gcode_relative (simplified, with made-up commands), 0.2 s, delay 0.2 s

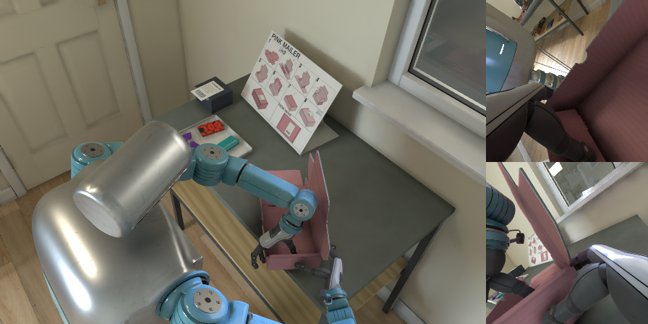R 494 -149 49, -9 97 -23, 99 12 11, 87, tips 15 -4 125, 21 98 126, 4 97 126. L 413 -94 34, 3 -30 -95, 85 -49 18, 91, tips 22 5 124, 21 -88 126, 4 -113 124. Base. Camera -59 -551 1173, 41 54 -74, 79 -61 0

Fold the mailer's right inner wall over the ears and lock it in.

T1 G91 G1 X0.0 Y0.0 Z0.0 A0.0 B0.0 C0.0 S70.4
T1 M100 (thumb) -0.3 -1.3 -0.9
T2 G91 G1 X-1.2 Y-2.5 Z-0.5 A-0.4 B0.6 C-2.4 S88.0
T2 M100 (thumb) -1.1 0.1 -0.2
T2 M100 (index) 0.3 -1.1 -0.4
